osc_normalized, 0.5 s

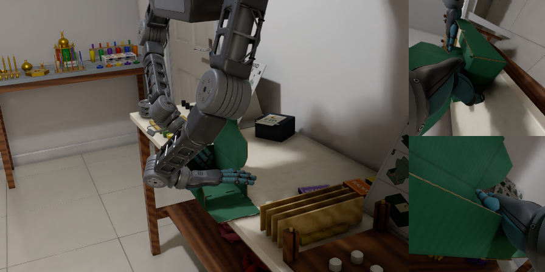R -4 -131 800, 49 -7 -87, 81 -33 49, 29, tips 56 104 74, 27 143 97, 5 153 102, -17 145 98. L 24 99 825, 56 8 -82, -1 100 9, 30, tips 16 -25 124, 21 -72 125, 4 -69 125, -12 -69 121. Base. Camera -488 -1181 1427, 35 87 -35, 92 -40 -5

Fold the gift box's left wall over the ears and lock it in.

[0.000, 0.000, 0.000, 0.000, 0.000, 0.000, 0.70, 0.000, 0.000, 0.000, 0.000, 0.000, 0.000, 0.000, 0.000, 0.000, 0.000, 0.000, 0.000, 0.003, 0.001, -0.021, 0.019, 0.019, 0.013, 0.55, -0.008, -0.044, 0.001, 0.003, 0.050, 0.002, 0.000, 0.043, 0.005, 0.000, 0.044, 0.000, 0.000, 0.000, 0.000]
